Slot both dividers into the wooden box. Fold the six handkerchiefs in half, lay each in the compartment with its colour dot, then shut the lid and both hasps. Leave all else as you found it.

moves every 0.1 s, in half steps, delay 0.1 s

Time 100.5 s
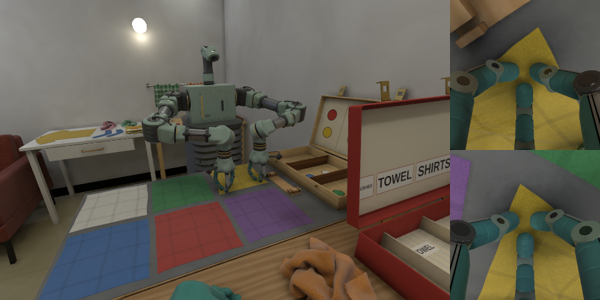C521 R496620448500600500477500597014t500485647i513507646m487508646e426552452 L536621467500600500534500406013t500514646i513492646m487491647e588550513

L510502488t500503501m499502500
L506502494
hold
Lm499502500
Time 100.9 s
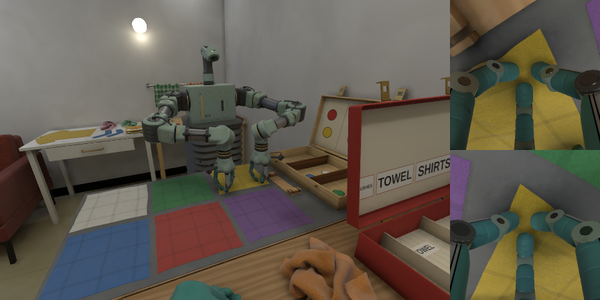C521 R496620448500600500477500597014t500485646i513508646m487508646e426552452 L537621465500600500534500406014t500515646i512492647m487493647e588550512

hold
Ri501500501
hold
Rt500500501 Li502502500m499500500
R499492504 L501494502
R499486504 L501486504
R498478508 L500480508
R496474513t500500499 L496476513t500499500i500499500m501499500
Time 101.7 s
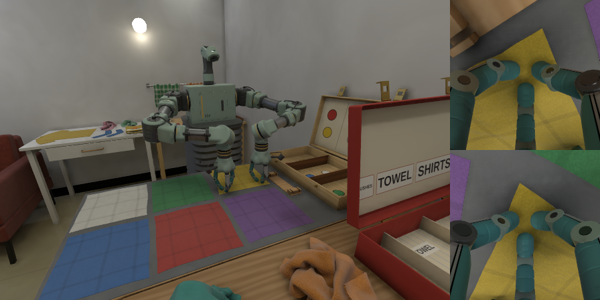C521 R496620448500600500477500597014t500485647i513507647m487508646e426552452 L538620465500600500534500406015t500517647i514494646m486493647e588550512

R493478523500498500500i500500499 L492480520i499499500
R491486529500496500500 L490486526500502500500
R491494537500494500500 L488492534
R490496545500494500500 L486496540t500499500
